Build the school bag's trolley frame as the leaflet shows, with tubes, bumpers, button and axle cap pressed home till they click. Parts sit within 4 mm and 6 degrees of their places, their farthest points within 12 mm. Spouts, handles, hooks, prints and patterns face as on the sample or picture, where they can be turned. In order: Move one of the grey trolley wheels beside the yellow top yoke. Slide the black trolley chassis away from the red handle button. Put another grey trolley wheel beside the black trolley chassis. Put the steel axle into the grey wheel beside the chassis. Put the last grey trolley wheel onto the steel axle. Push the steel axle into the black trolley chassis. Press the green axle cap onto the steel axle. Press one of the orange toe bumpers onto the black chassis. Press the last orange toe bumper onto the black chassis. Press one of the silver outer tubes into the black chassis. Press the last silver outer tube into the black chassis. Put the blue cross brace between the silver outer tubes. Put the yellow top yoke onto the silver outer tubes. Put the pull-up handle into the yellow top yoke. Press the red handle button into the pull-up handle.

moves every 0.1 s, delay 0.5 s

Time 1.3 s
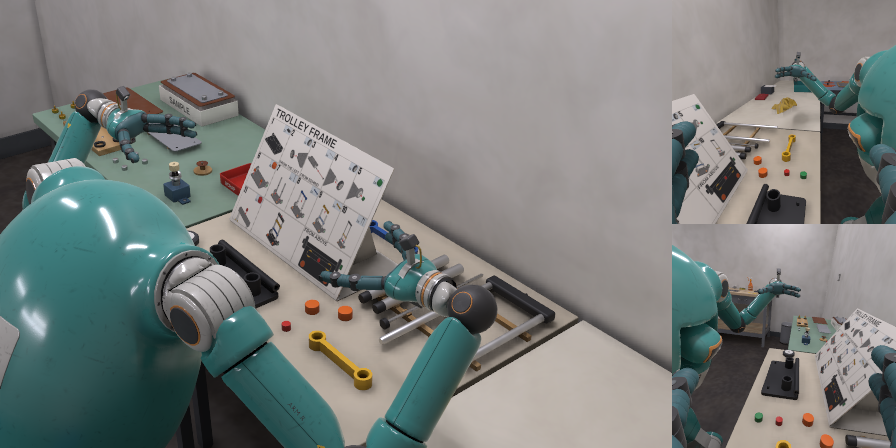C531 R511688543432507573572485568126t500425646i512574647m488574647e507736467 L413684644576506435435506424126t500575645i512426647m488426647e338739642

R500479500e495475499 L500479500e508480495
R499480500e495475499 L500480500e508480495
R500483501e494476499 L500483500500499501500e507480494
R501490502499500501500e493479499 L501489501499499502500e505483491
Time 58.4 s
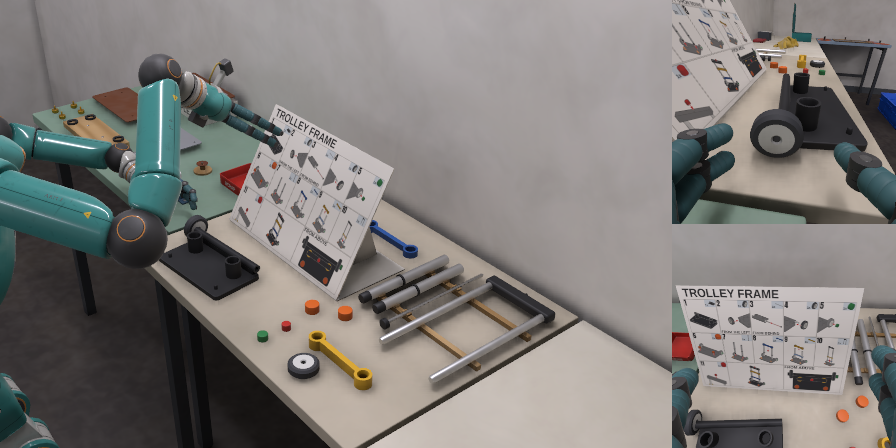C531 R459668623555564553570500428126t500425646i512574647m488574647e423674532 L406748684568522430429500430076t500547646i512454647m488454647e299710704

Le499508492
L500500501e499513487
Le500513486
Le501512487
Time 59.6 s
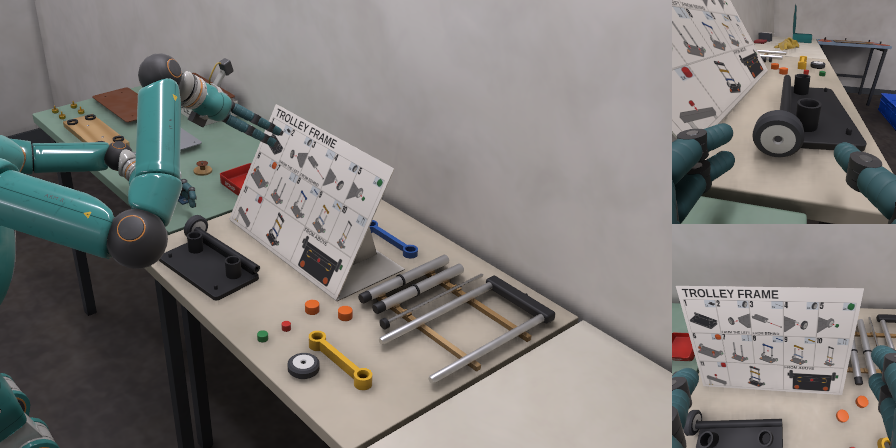C531 R459668623555564554570500429126t500426646i512573647m488573647e423674532 L405747685569522431429500430076t500547646i512454647m488454647e299717696

R487510517494485494500t500506500i500488500m500488500 L489457522510486504500
R487509516494486494500t500507500i500489500m500489500 L489459523508485504500
R488508514496488496500t500508500i500489500m500489500 L489464523505484504500
R491507511497490497500t500508500i500488500m500488500 L489470522501483504500
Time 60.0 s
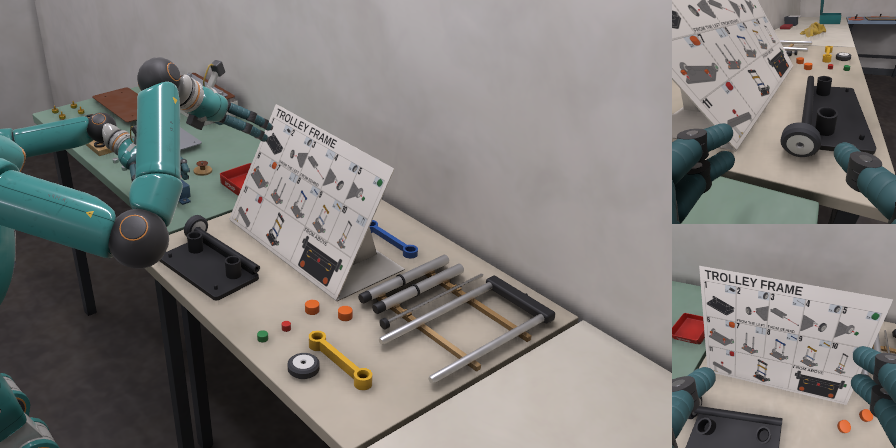C531 R454671629549565558581491442101t500439646i512558647m488558647e423675533 L401733694577535447441508420076t500547646i512454647m488454647e287717701

R495504507498494498500t500508500i500488500m500488500 L491475520498482504500
R498501503499498499500t500509500i500488500m500488500 L492480518497482503500
Rt500509500i500488500m500488500 L492483518496483503500
Rt500510500i500488500m500488500 L491484518495483503500
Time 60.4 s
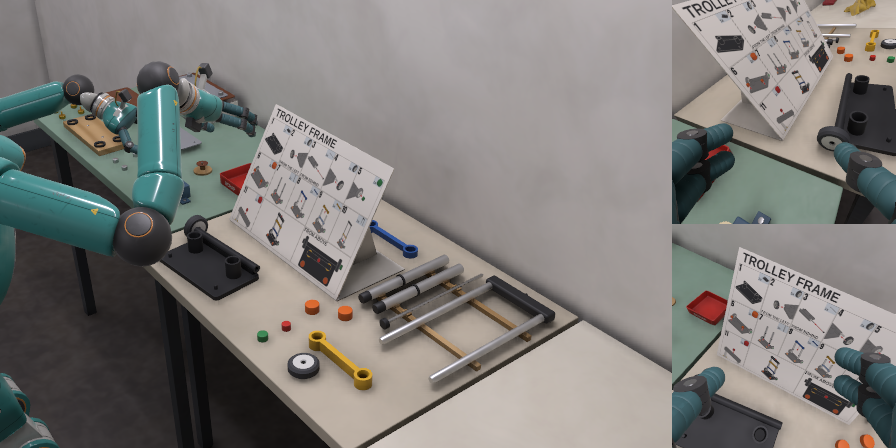C531 R448675636542566562590480461081t500447646i512545647m488545647e424676536 L397715705583547471459518411076t500547646i512454647m488454647e277706712

Rt500512500i500487500m500487500 L489481518495482503500
Rt500512500i500489500m500489500 L487478518496482503500
Rt500512500i500494500m500494500 L484475519496483503500
Rt500513500i500496500m500496500 L480472521496483504500
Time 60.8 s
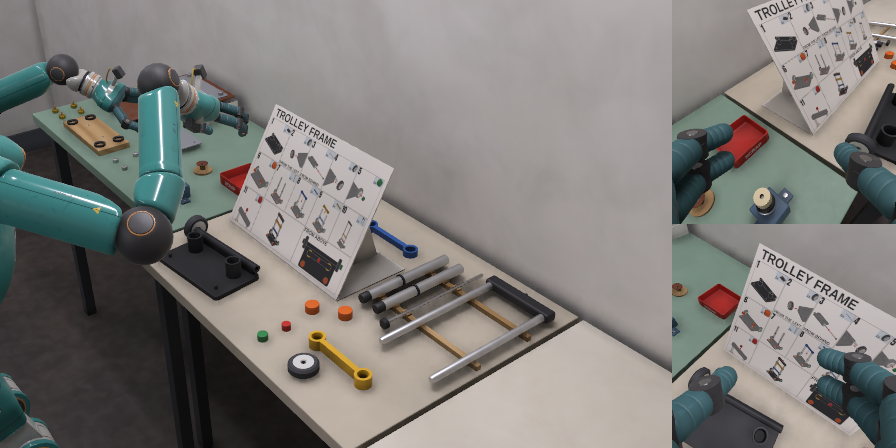C531 R446677638539567564592477469057t500457646i512531647m488531647e424677538 L393705714586551493483515403076t500547646i512454647m488454647e273701716

L476468522496482504500
Rt500504498i500494498m500494498 L474464522496482503500e497475512
Rt500505500i500499500m500499500 L473464522496484503500
Rt500506499i500496499m500496499 L472464522496484503500
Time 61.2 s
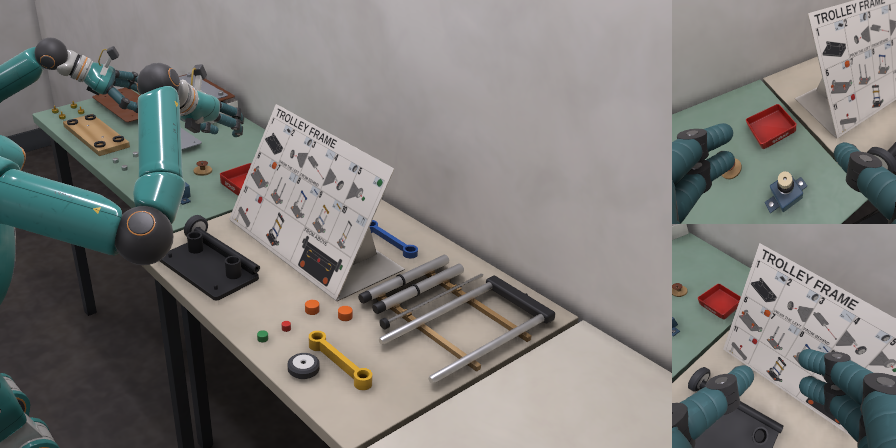C531 R446677638539567564592477469031t500470646i512518647m488518647e424676538 L387695723583555512509508401076t500547646i512454647m488454647e273699718

Rt500500501i500502501m500502501 L476470519496486503500e496471511
Rt500502500i500501500m500501500 L481475515497489502500e495473509
L488484510498493501500
Rt500501500 L495493504500497501500
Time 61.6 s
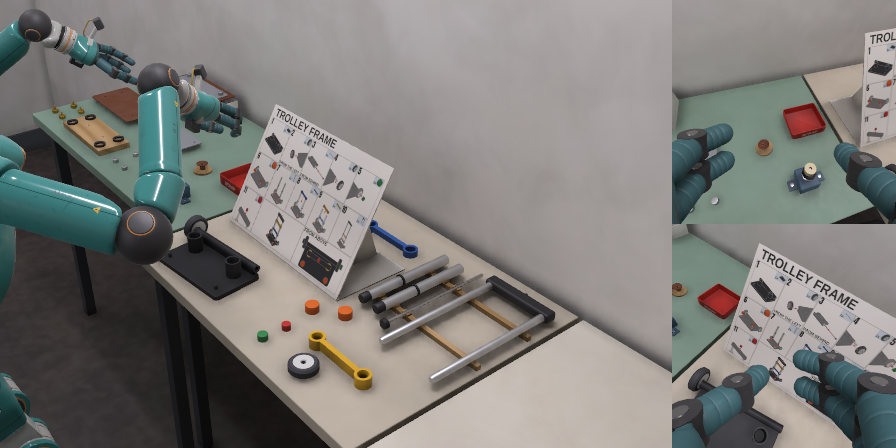C531 R446677638539567564592477469016t500480645i512514646m488514646e424676538 L376681733574560530535503406076t500547646i512454647m488454647e272690722

hold
hold
hold
hold
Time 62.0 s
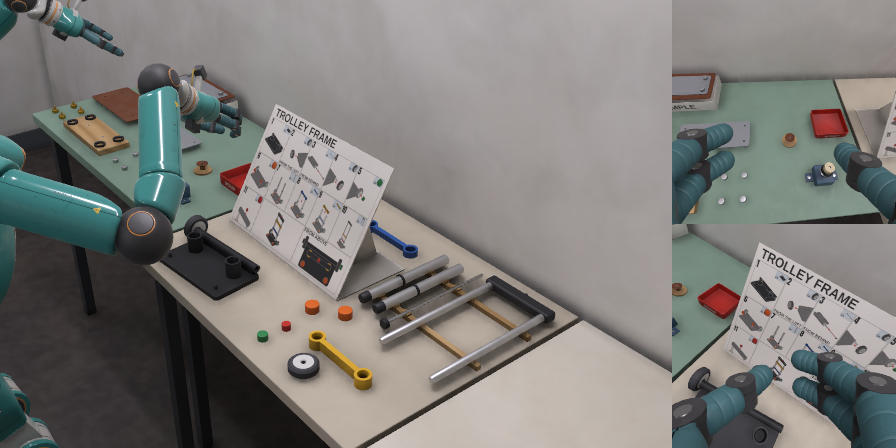C531 R446677638539567564592477469014t500483645i512514647m488514647e424677538 L366668741565564540553500415076t500547646i512454647m488454647e270678727

hold
L500501499
hold
L500501500
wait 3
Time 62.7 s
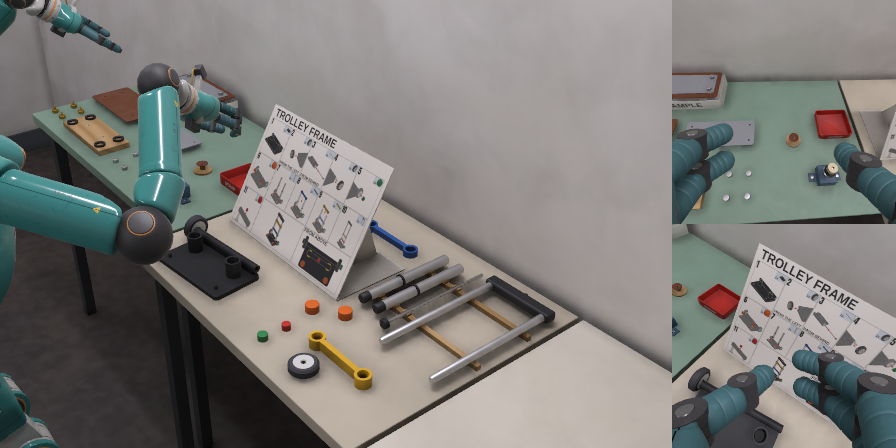C531 R446677638539567564592477469013t500484645i512514646m488514646e424676538 L365667741564564541554501416076t500547646i512454647m488454647e270677727

B501498500
B503495500
R500500500 B506491501
B508488501
B510485500
B512481500
B514478500
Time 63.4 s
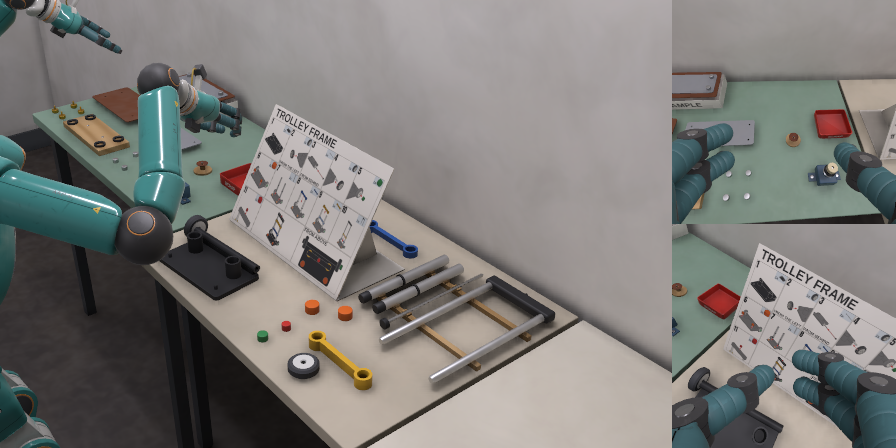C531 R446677638539567564592477469013t500484645i512514646m488514646e425676538 L365668741564564541554501416076t500547646i512454647m488454647e270677727

B516476500
B518474500
B519471501
B520469501
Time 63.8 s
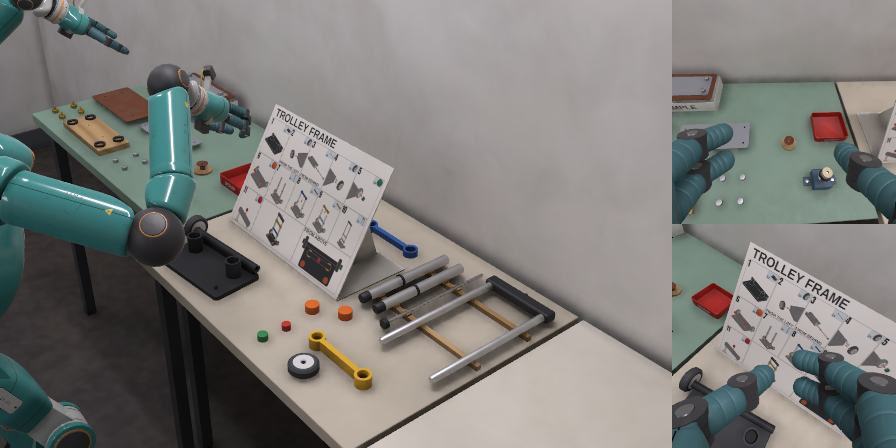C531 R452677637539567564592477469013t500484645i512514646m488514646e430676536 L371668739564564541554501416076t500547646i512454647m488454647e276677725

B522467501
B523466500
B523464500
B524463501
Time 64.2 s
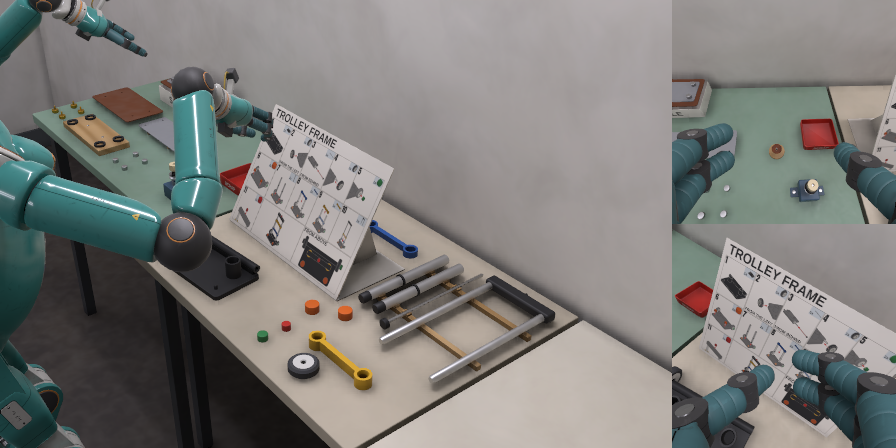C531 R464677633539567564592477469013t500484645i512514646m488514646e442676532 L383668735564564541554501416076t500547646i512454647m488454647e288677721

B525462501
B525462501
B525462500
B526462500
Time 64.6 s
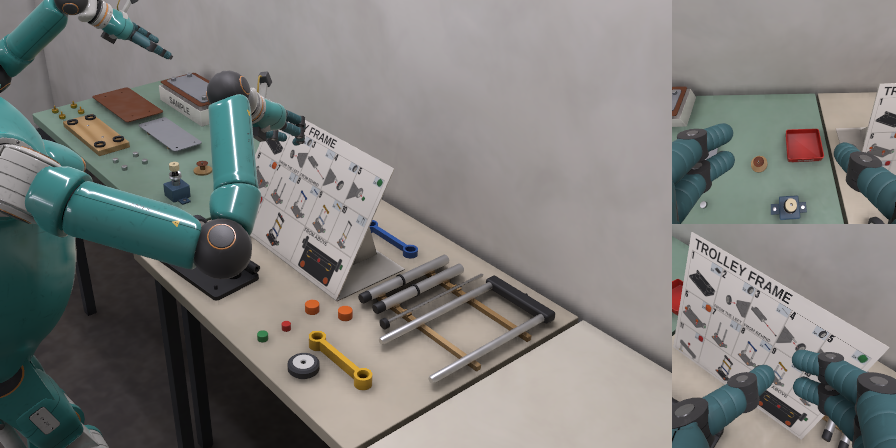C531 R480677628538567564592477469013t500484645i512514646m488514646e459676527 L399668730564564542554501416076t500547646i512454647m488454647e304677715

B525462501
B525462501
B524463501
B523465500
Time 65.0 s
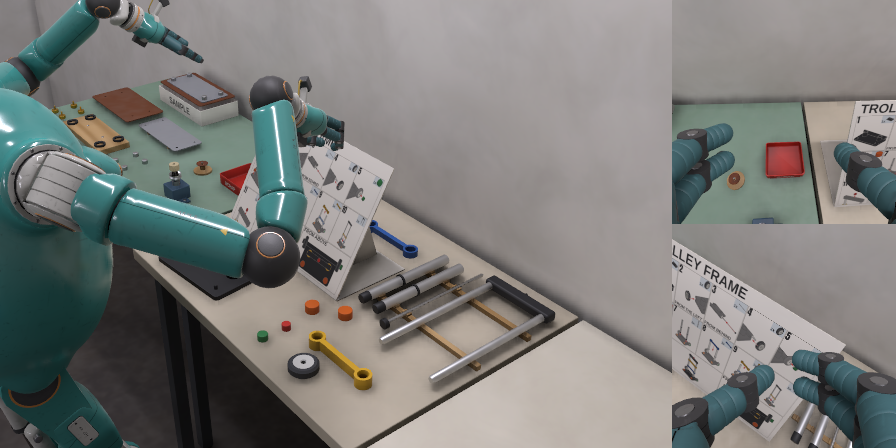C531 R499677622538567564592477469013t500484645i512514646m488514646e478676521 L418668724564564542554501416076t500547646i512454647m488454647e322677709

B522467500
B521468500
B520470501
B518472501
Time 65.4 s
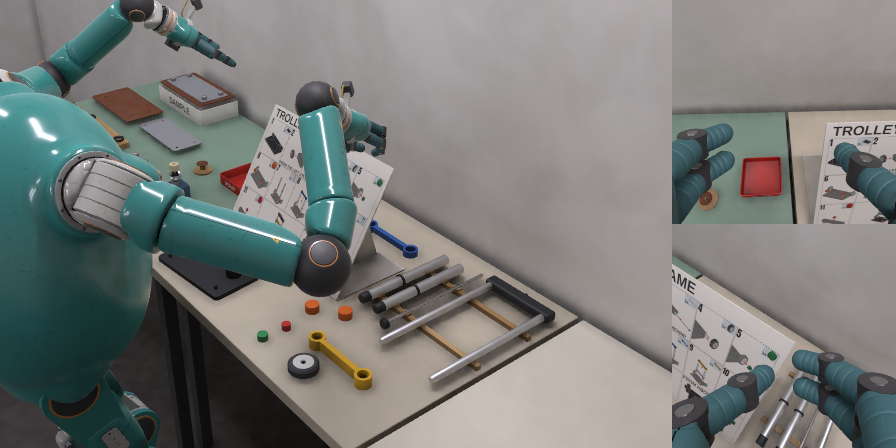C531 R518677616538567564592477469013t500484645i512514646m488514646e497676515 L437668717564564542554501416076t500547646i512454647m488454647e342677703

B516475501
B515478500
B513481500
R500500501 B511483500
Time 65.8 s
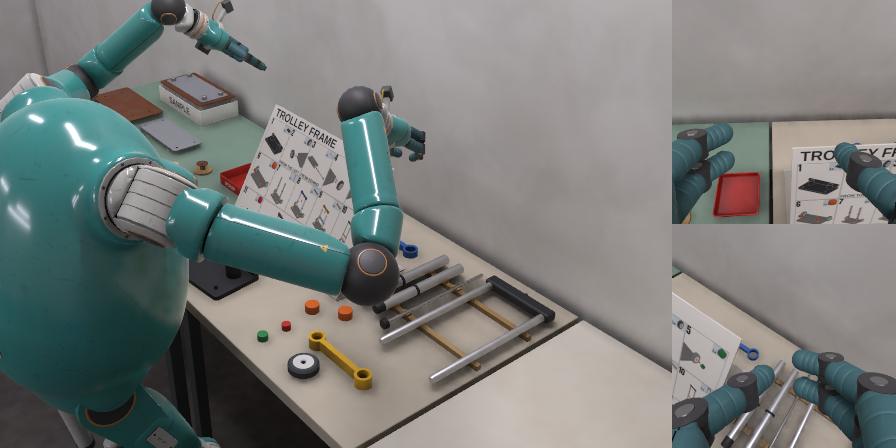C531 R535677610538567564592477469013t500484645i512514646m488514646e514676510 L454668712564564542554501416076t500547646i512454647m488454647e359677697

B509486500
B507490500
B504493500
B502496500
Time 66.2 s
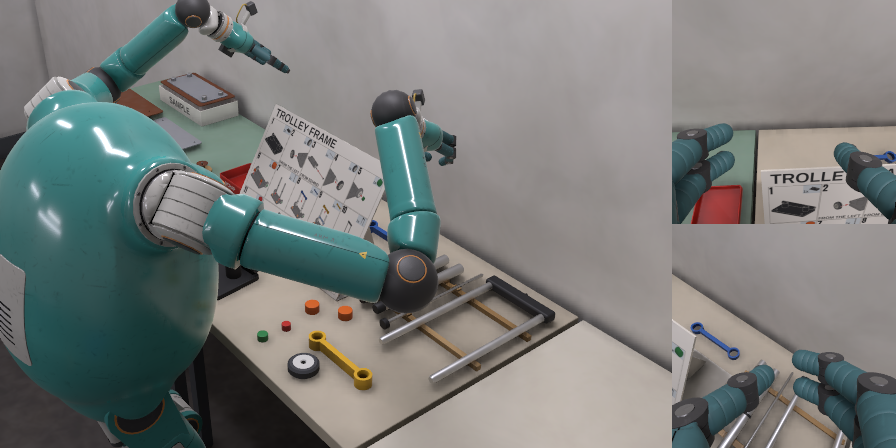C531 R548677606538567564592477470013t500484645i512514646m488514646e527676506 L466668708564564542555501416076t500547646i512454647m488454647e371677693

hold
hold
hold
hold
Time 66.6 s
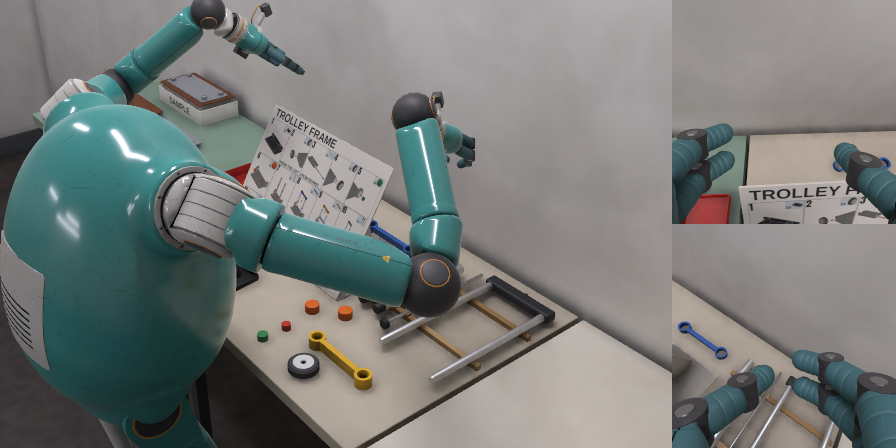C531 R556677604538567564592477470013t500484645i512514646m488514646e535676504 L474668705564564542555501416076t500547646i512454647m488454647e378677691

hold
R494511505498495498500
R487522511497491497500
R482531516496488496500
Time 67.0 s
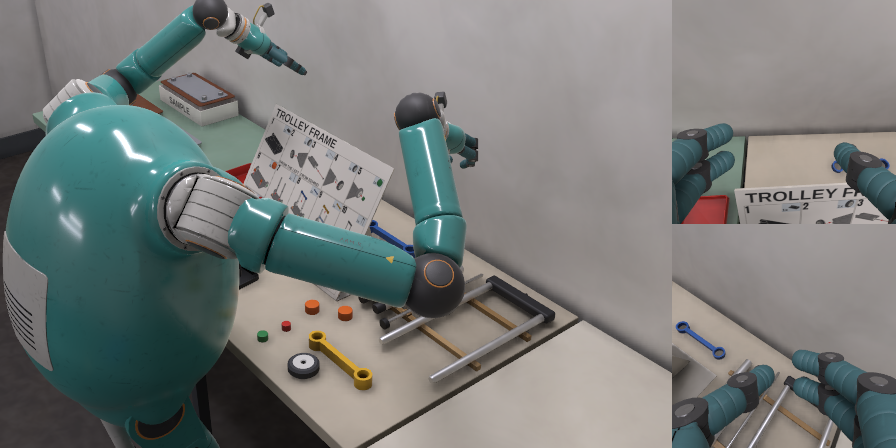C531 R556677604538567564592477470013t500484645i512514646m488514646e536676503 L474668705564564542555501416076t500547646i512454647m488454647e379677690

R479536519495485494500
R478539519494483494500
R478539519494483494500
R478538519494484494500
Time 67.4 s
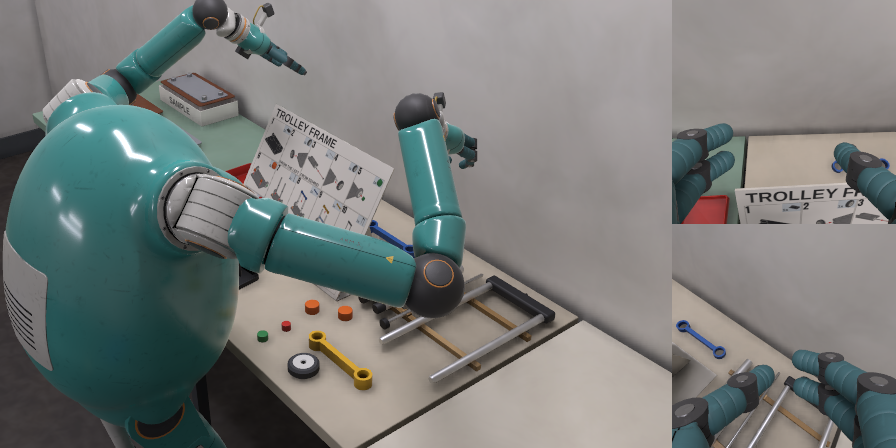C531 R555679605537567564593475473013t500484645i512514646m488514646e535677503 L474668705564564542555501416076t500547646i512454647m488454647e379677690

R478538519494484494500
R478537518495484494500
R480535516495484495500
R482532511494484494500
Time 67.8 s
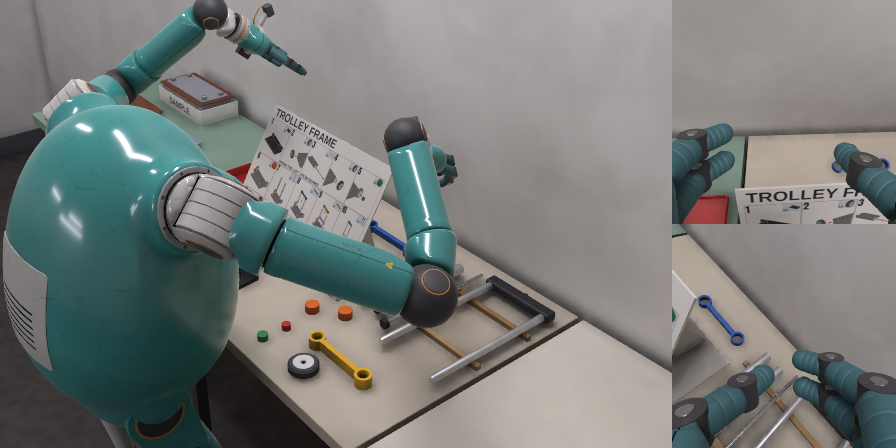C531 R546694612528569566594467495013t500484645i512514646m488514646e534684506 L474668705564564542555501416076t500547646i512454647m488454647e379677690

R484529507494484494500
R487525502494484494500
R489522497494484495500
R491519492494484495500
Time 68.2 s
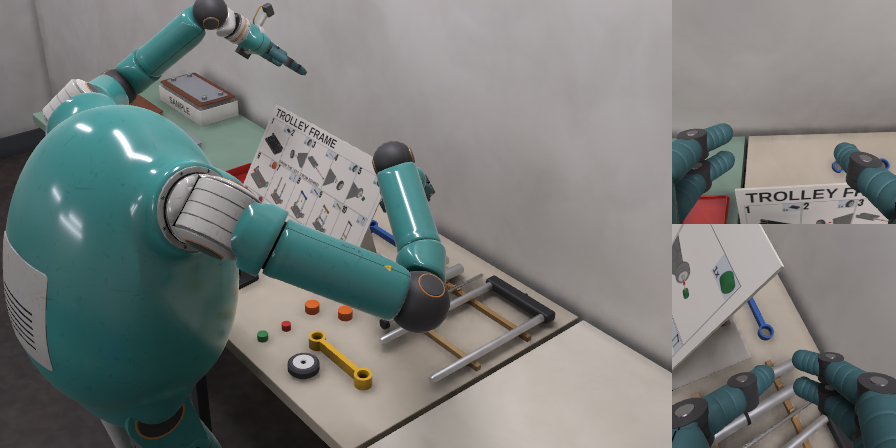C531 R536711620518573566589459521013t500484645i512514646m488514646e532690512 L474668705564564542555501416076t500547646i512454647m488454647e379677690

R493518490494484494500
R493517489494484494500
R493516489494484495500
R494516490494484495500
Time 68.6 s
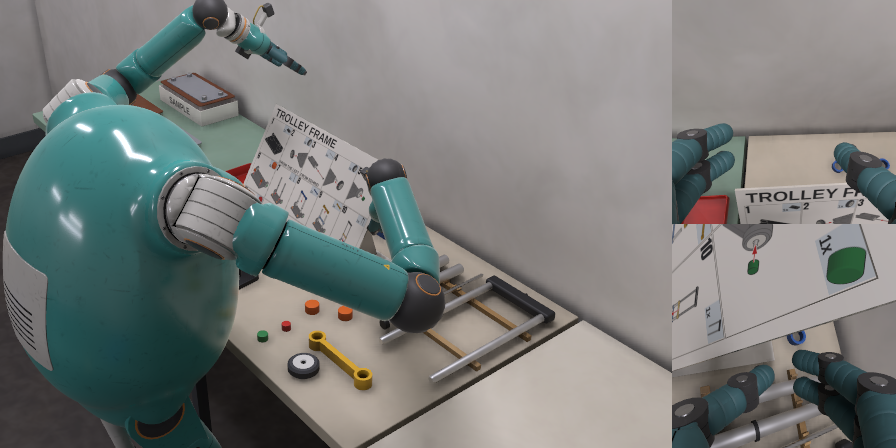C531 R529724624509578563577455546013t500484645i512514646m488514646e531693515 L474668705564564542555501416076t500547646i512454647m488454647e379677690

R495514491494484494500
R498512491494484494500
R501510492494484494500
R504507493494484494500
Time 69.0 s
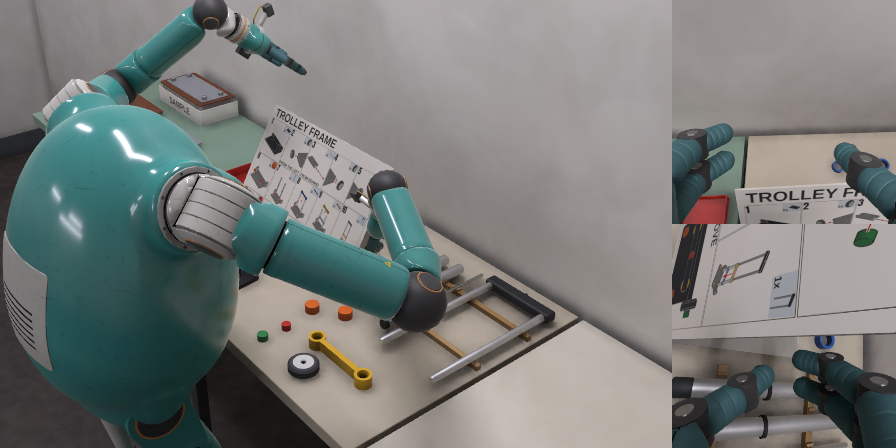C531 R525732619501582557559454567013t500484645i512514646m488514646e532691513 L474668705564564542555501416076t500547646i512454647m488454647e379677690

R507504494494484494500
R510501495494484495500
R512500495494484495500
R512499496494484494500
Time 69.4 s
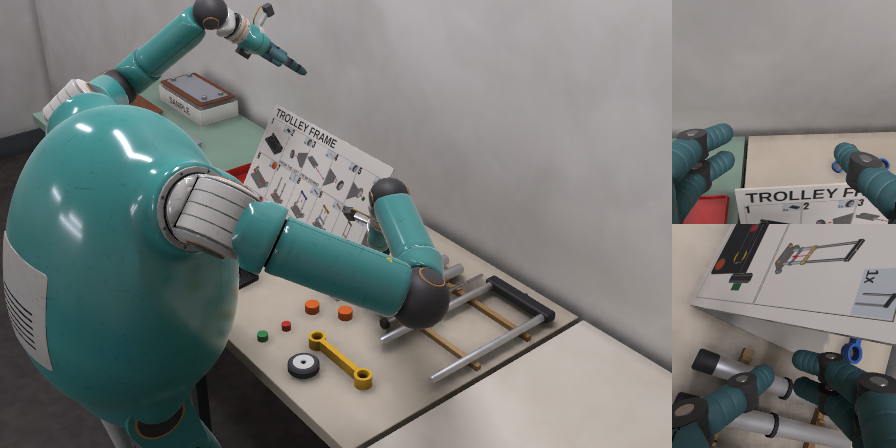C531 R523739615495587549536456582013t500484645i512514646m488514646e533689513 L474668705564564542555501416076t500547646i512454647m488454647e379677690

R512499496494484494500
R512500496494484494500
R512500496494484494500
R512499496494484494500
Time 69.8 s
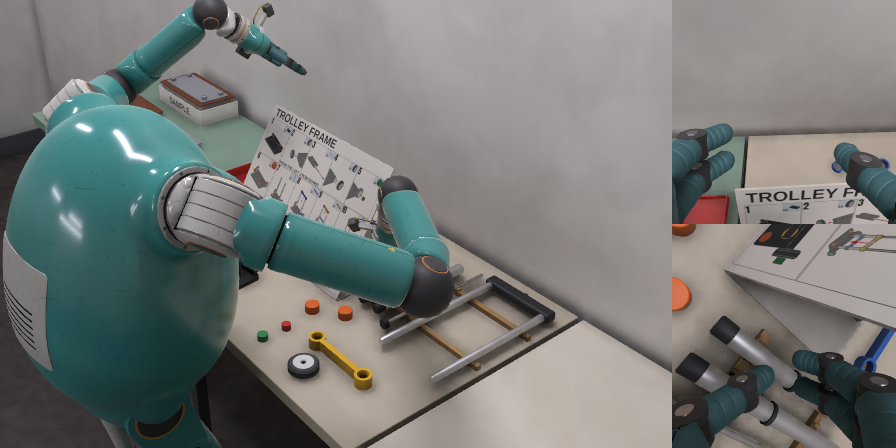C531 R526741612492592539511462592013t500484645i512514646m488514646e534685516 L474668705564564542555501416076t500547646i512454647m488454647e379677690

R512499496494484494500
R512499495494484494500
R512500495494484494500
R512500496494484494500
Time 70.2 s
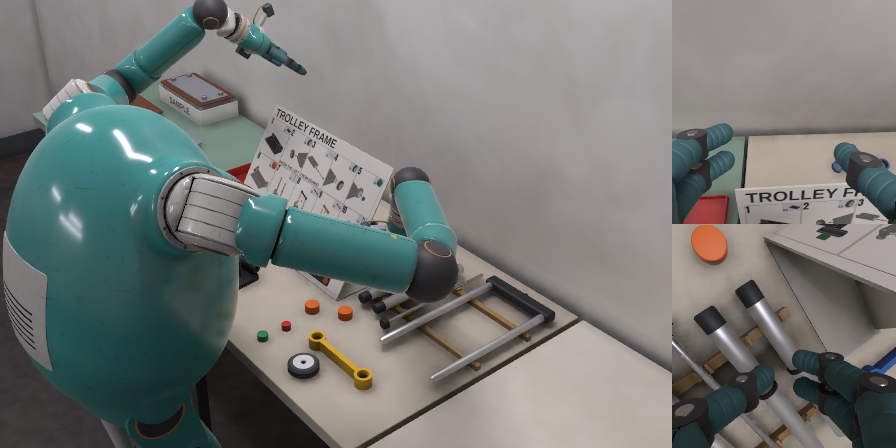C531 R531741610491595529485470594013t500484645i512514646m488514646e536681519 L474668705564564542555501416076t500547646i512454647m488454647e379677690

R511499496494485494500
R509499497495487495500
R507500498496490497500
R504500498498495498500
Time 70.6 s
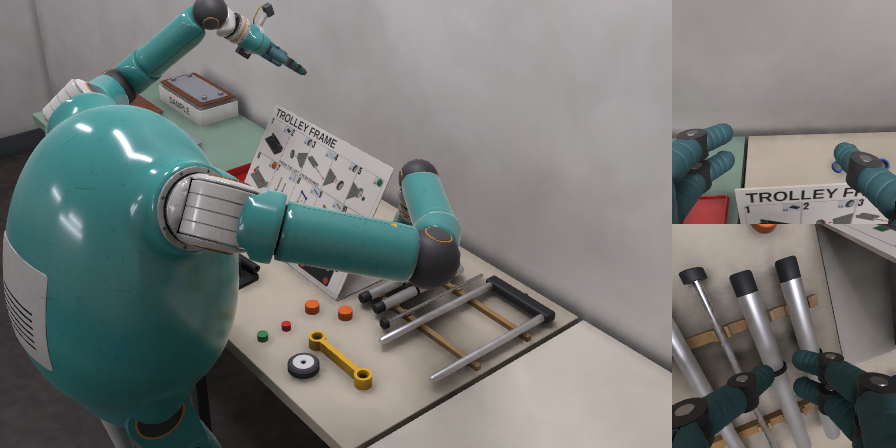C531 R537740608494598519459481589013t500484645i512514646m488514646e537677523 L474668705564564542555501416076t500547646i512454647m488454647e379677690

hold
hold
hold
R503510497499502499500
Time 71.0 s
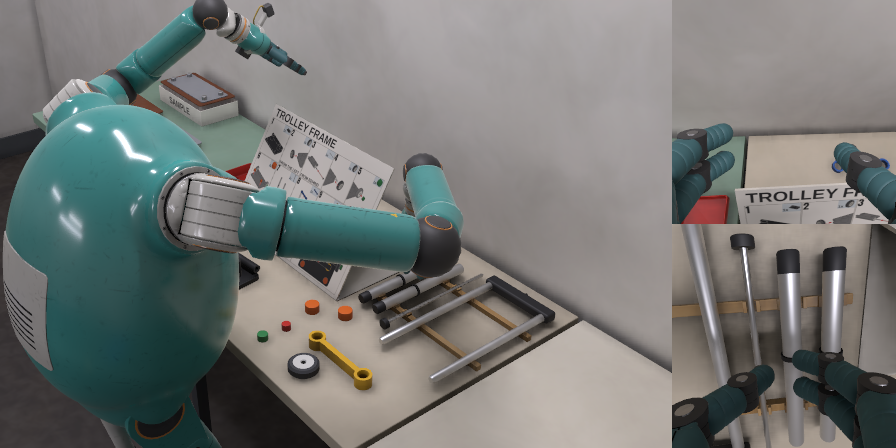C531 R541740606499600510439492579013t500484645i512514646m488514646e537675527 L474668705564564542555501416076t500547646i512454647m488454647e379677690

R507520493497504498500
R508525492497504498500e498506502
R507524493497504498500
R504520496
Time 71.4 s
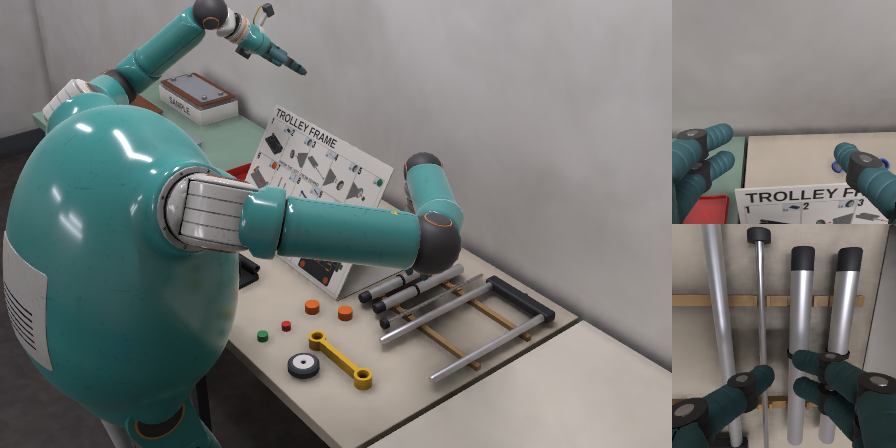C531 R542740605500600508435494576013t500484645i512514646m488514646e537674528 L474668705564564542555501416076t500547646i512454647m488454647e379677690

R501516498
R501509500
hold
hold
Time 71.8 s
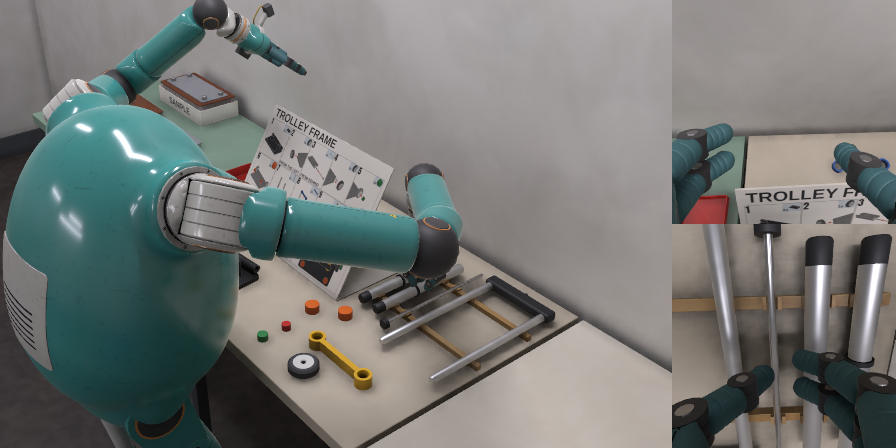C531 R545747603503600505439498579013t500484645i512514646m488514646e537676528 L474668705564564542555501416076t500547646i512454647m488454647e379677690

hold
R499503499
R499507499
R499509500
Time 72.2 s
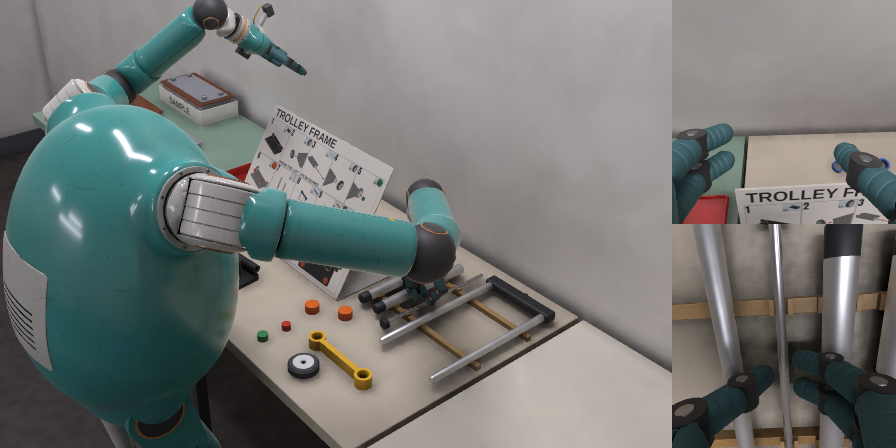C531 R546754602504600503440500580013t500484645i512514646m488514646e536679529 L474668705564564542555501416076t500547646i512454647m488454647e379677690

R499511500m500502501
R499511499
Ri500502501m500504502
hold
R500511499497501499500i500503501m500505502
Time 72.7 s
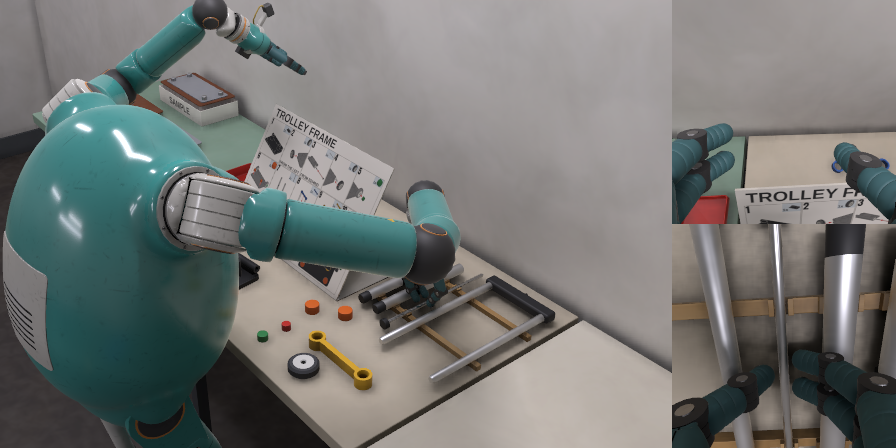C531 R546755602504600504440499580012t500484645i512514646m488513646e536680528 L474668705564564542555501416076t500547646i512454647m488454647e379677690

Rm500506502
R500511499497500499500i500503501
Rm500506503
R500513499i500503501m500506503
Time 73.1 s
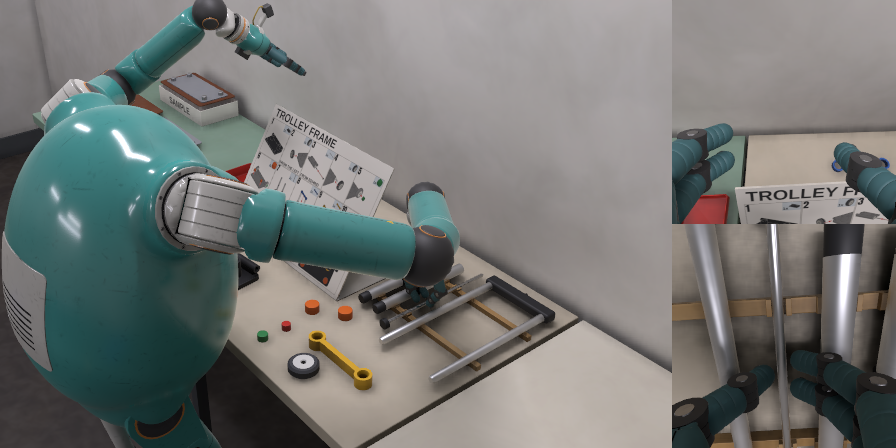C531 R546755602503600506440498580011t500484645i512513646m488512645e535680528 L474668705564565542555501416076t500547646i512454647m488454647e379677690

R500515499m500507503
Ri500504502
Rm500508503
R499513499
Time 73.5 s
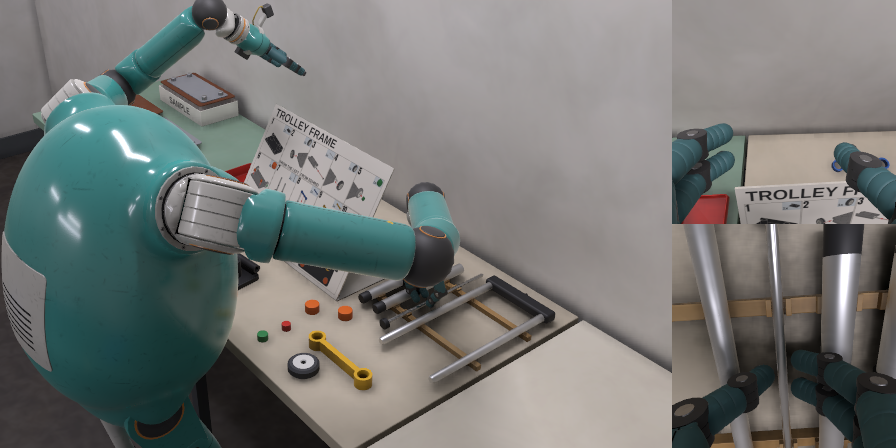C531 R546755602504600506441497580012t500484645i512514646m488512646e536680528 L474668705564564542555501416076t500547646i512454647m488454647e379677690

R499511499m500508503
Rm500508503
R499511500
Rm500508502
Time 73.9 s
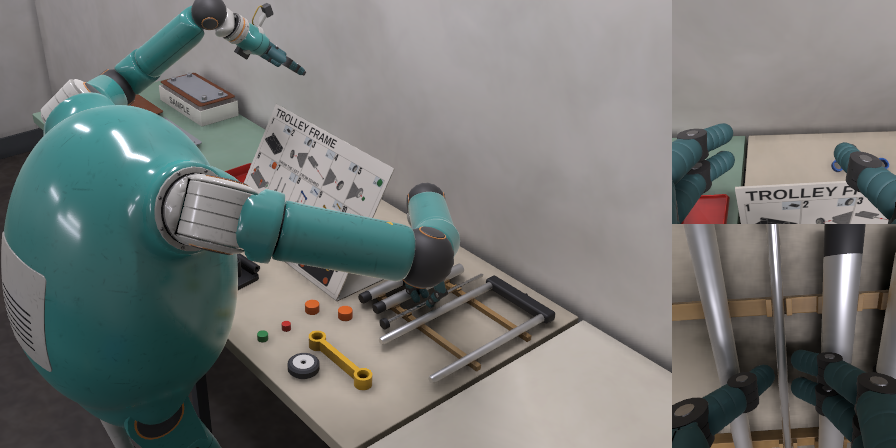C531 R546755602504600507440497580012t500484645i512514646m488513646e535680527 L474668705564564542555501416076t500547646i512454647m488454647e379677690

Ri500503500
hold
R499514500m500509502
R499516500
